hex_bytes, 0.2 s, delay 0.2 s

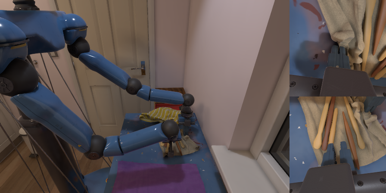R 117 620 611, 13 83 54, 99 -16 0, 13. L 223 668 716, 0 99 -12, -100 1 6, 2. Base. Camera 1504, -2 48 87, 100 5 0

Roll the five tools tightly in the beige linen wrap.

8C477A8557D67D97F8E4A800800800800800800F7B800800800
